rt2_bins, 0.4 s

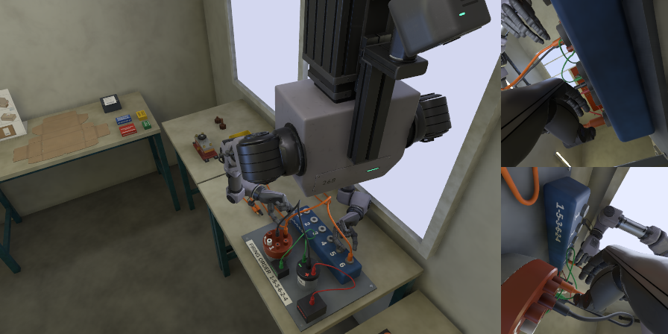R -193 -70 974, 98 -7 -20, 7 100 0, 26, tips 15 26 124, 22 67 125, 5 67 125, -11 40 66, -27 37 60. L -20 115 935, 96 -23 -15, 21 97 -15, 29, tips 15 -25 124, 22 -69 125, 5 -69 125, -11 -40 66, -27 -37 59. Base. Camera 625 -407 1983, -74 20 -64, 31 95 -6

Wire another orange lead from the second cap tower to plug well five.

0 123 128 131 128 128 135 198 128 129 128 128 128 128 128 128 128 128 129 128 128 128 128 117 143 155 116 112 168 176 128 128 128 128 128 128 128 128 128 128 128 128 128 128 128 128 128 128
